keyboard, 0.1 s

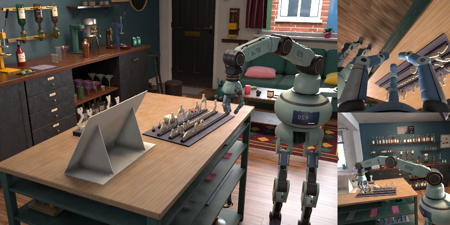R 295 525 1576, 1 100 1, -94 0 35, 26, tips 0 -21 146, 18 10 146, -19 10 147. Base. Camera 683, 0 32 95, 100 0 0

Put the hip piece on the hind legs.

> x1 B 13 -3 -2.3
